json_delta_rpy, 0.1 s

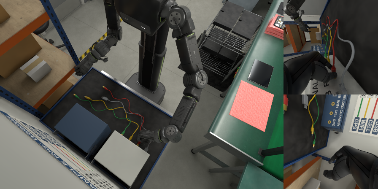R 470 -158 135, 35 -74 -57, 91 42 0, 13, tips 13 22 105, 13 57 106, 5 37 63, -8 34 56, -18 33 50. L 592 357 60, 75 -12 -65, 16 99 0, 1, tips 15 -30 104, 14 -49 106, 5 -38 53, -8 -36 47, -18 -35 43. Base. Camera 718 434 958, -37 -23 -90, -57 82 3

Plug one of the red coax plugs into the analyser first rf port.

{"right": {"position": {"x": -0.4, "y": 0.0, "z": 0.1}}, "left": {"position": {"x": 1.1, "y": 0.2, "z": 0.3}, "rotation": {"roll": 0.0, "pitch": 0.1, "yaw": -0.2}, "grip": 0.00}}
